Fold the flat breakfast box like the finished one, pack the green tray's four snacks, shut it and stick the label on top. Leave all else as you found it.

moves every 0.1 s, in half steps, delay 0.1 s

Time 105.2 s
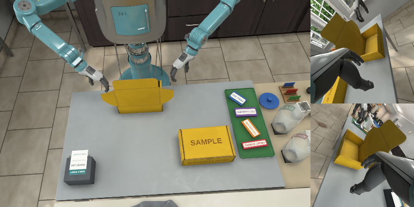C558 R412760440498600494591499458073t515503625i521590625m504591625e342683492 L520760454505600493580500560069t515495624i521411626m504411625e584691521

R454500500t500504500i500497500m500498500e477502527
Rt500499500i500501500m500499500
hold
hold
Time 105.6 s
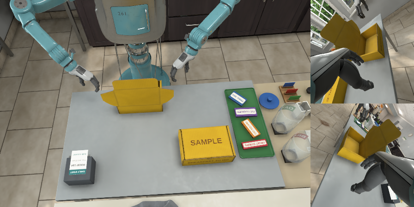C558 R403760440498600492592499461069t515505625i521588625m504589625e336685499 L520761454505600493580500560069t515495624i521411626m504411625e584691521

R500500502500500502500
hold
L500500502
L500498502
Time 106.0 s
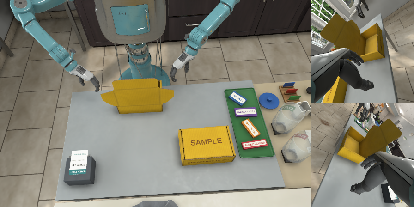C558 R403760440497600492592500461069t515505625i521589625m504589625e336685499 L520760454505600493580500560069t515495624i521411626m504411625e584691521

hold
hold
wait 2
L500502502500498500500
L502506504500496502500
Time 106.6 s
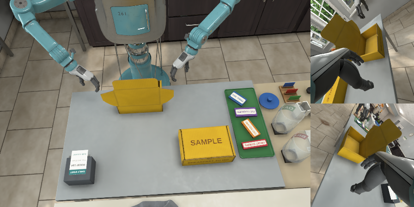C558 R403760440497600492592500461069t515505625i521589625m504589625e336685499 L520760455505600493580500560069t515495624i521411626m504411625e584690521

L506510506500494504500
L510514508500490504500e507520518
L514516513500488506500e509530526
L519518515500486506500e511528532
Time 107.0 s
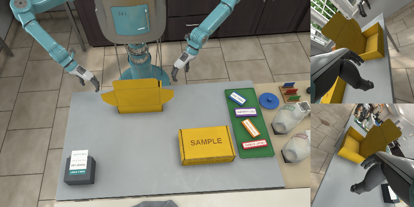C558 R403760440497600492592500461069t515505625i521589625m504589625e336685499 L521763456502600493576503565069t515495624i521411626m504411625e585694525

L525520515498482504500e512522539
L531520517498480504500e510520540
L539520522498480502500e512516549
L547518524498480500500e512510553
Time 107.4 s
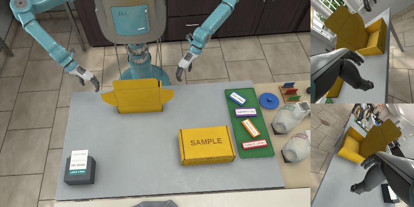C558 R403760440497600492592500461069t515505625i521589625m504589625e336685499 L526767460500600492567505574069t515495624i521411626m504411625e587697531

L551516524496478498500e512498553
L555512524496478496500e510490550
L557508526496482494500e508484550
L557504528496484490500e504480546
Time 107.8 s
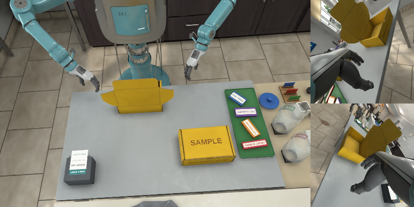C558 R403760440497600492592500461069t515505625i521589625m504589625e336685499 L537769465504599490556506583069t515495624i521411626m504411625e589698542

L553500526496486488500
L547496522496490488500
L541494520496492488500
Re498500500 L535494517496494488500e501466518
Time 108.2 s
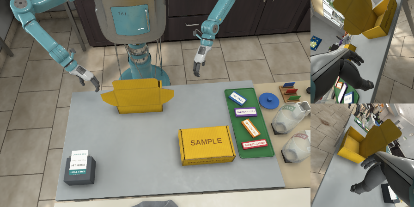C558 R403760440497600492592500461069t515505625i521589625m504589625e336685499 L549769470513598488548504587069t515495624i521411626m504411625e590693551

L529492515498498490500e498466510
L522494513498500490500e498470504
L516496509498500492500e498476500
L510496504
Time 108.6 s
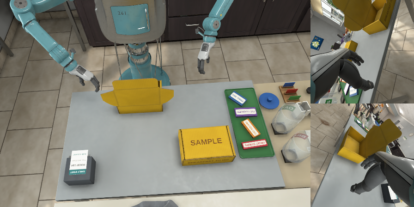C558 R403760440497600492592500461069t515505625i521589625m504589625e336685499 L554768473520597487547502588069t515495624i521411626m504411625e590686554

L506496504500500498500
L502498502
hold
hold
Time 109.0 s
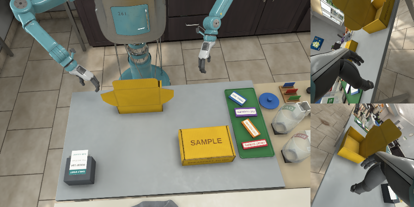C558 R403760440497600492592500461069t515505625i521589625m504589625e336685499 L556767473522597486547502588069t515495624i521411626m504411625e590684554

hold
R475500537504502498500
R449500574508502496500
R436500596508504494500
R438500596508504496500
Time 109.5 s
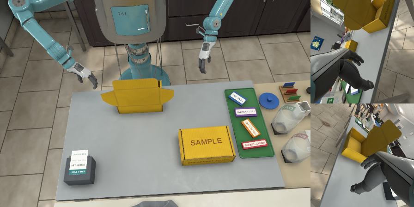C558 R396760450498600495591500459069t515505625i521589625m504589625e327687512 L556767473522597486547502588069t515495624i521411626m504411625e590684554

R440500594510504496500
R440500594510504496500
R438500594510504496500
R436500594510502496500
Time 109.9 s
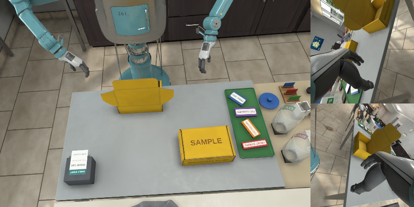C558 R383760470501600501590499456070t515505625i521589625m504589625e320692536 L556767473522597486547502588069t515495624i521411626m504411625e590684554

R438500594510502496500
R442502588510504496500e507524614
R464502555e509520570
R485500519e505510522
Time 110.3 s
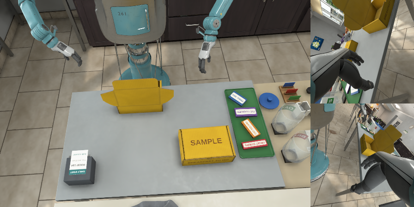C558 R372760487504600506589500454070t515505625i521589625m504589625e320696555 L556767473522597486547502588069t515495624i521411626m504411625e590684554

Re500500500
hold
hold
hold
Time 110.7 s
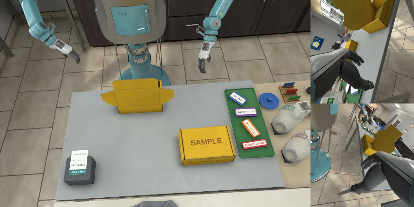C558 R370760490504600508589500454070t515505625i521589625m504589625e320697559 L556767473522597486547502588069t515495624i521411626m504411625e590684554

hold
B501506496
B503517490
B505530483
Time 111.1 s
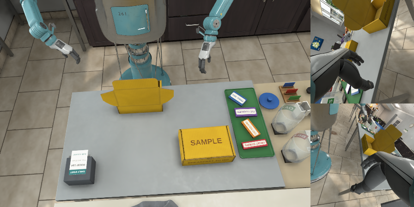C558 R371760490504600508589500453070t515505625i521589625m504589625e321697559 L556767472522597486548502588069t515495624i521411626m504411625e591684553

R506498500500500500500 B506541477
B508550472
B509557468
R502500498 B510561465
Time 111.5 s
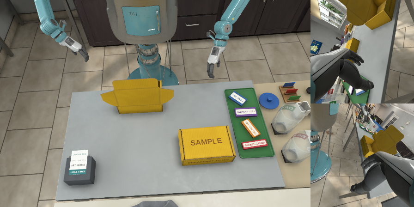C558 R387760495505600507584500446070t515505625i521589625m504589625e344697568 L570767461521597484555502583069t515495624i521411626m504411625e612684537

B511562464
B511561465
B510558467
B508552470
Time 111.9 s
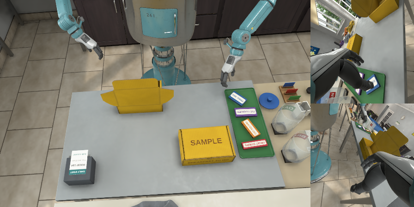C558 R407760498506600507578500437070t515505625i521589625m504589625e372697576 L585767445519597482564502577069t515495624i521411626m504411625e636684517

B507544474
B506535480
B504523487
B501511494
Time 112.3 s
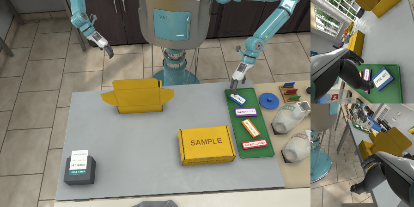C558 R420760499506600506574500432070t515505625i521589625m504589625e389697579 L594767435517597481569502573069t515495624i521411626m504411625e648684503

hold
hold
hold
hold
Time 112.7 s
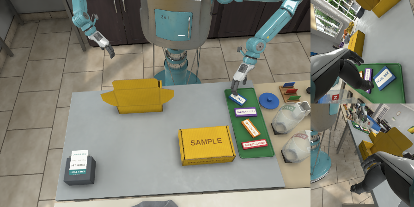C558 R419760500506600506573500432070t515505625i521589625m504589625e390697580 L594767435517597481569502572069t515495624i521411626m504411625e649684503

hold
hold
L510544500i500499500m500499500
L519586502500502500500t500502500i500498500m500498500
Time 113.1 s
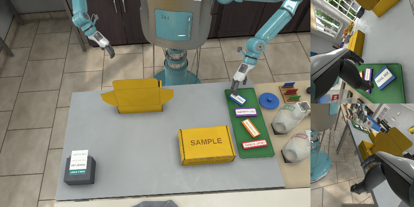C558 R419760500506600506573500432070t515505625i521589625m504589625e390697580 L594770435517597481569502572069t515495624i521411626m504411625e649686502

L517598502
L509582502m500499500
L502562501
L500546502
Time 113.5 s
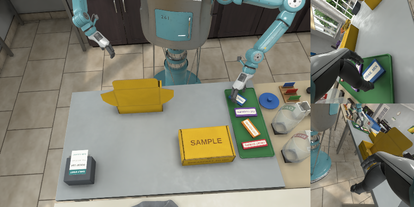C558 R420760499506600506574500432070t515505625i521589625m504589625e390697579 L597786435517597481570502572072t515497624i521410626m504409625e648694500

L500524500
hold
hold
Lt501496500i500501500m500503500
Lt501494500i500503500m500505500
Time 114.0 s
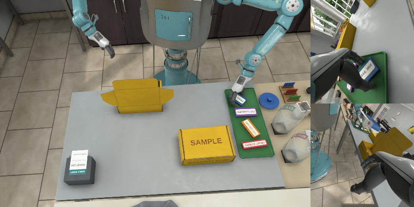C558 R420760500506600506573500432070t515505625i521589625m504589625e390697580 L597791435517597481570502572071t515496624i521410626m504410625e647699499

Lm500505500
Lt500495500i500503500m500505500
Lt500495500i500503500m500505500
Lt500495500i500503500m500505500
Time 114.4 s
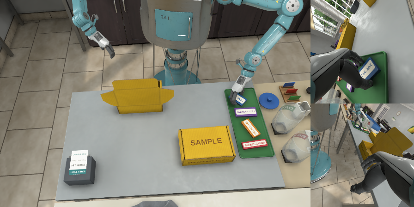C558 R420760499506600506573500432070t515505625i521589625m504589625e390697579 L597791435517597481570502572060t515490624i521413626m504417625e647699499

Lt500496500i500504500m500505500
Lt500496500m500505500
Lt500501500i500504500m499500500
Li500504500m500499500
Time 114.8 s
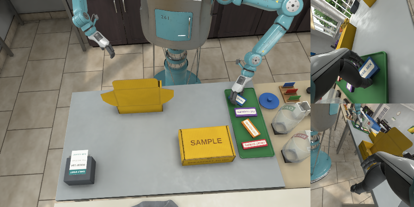C558 R420760499506600506573500432070t515505625i521589625m504589625e390697579 L597791435517597481570502572053t516487624i521417626m504420626e647699499

Li500504500
Li500505500
Lt500499500i500501500m500501500
Lt500494500i500502499m500502499
Lt500490499i500504499m500503499
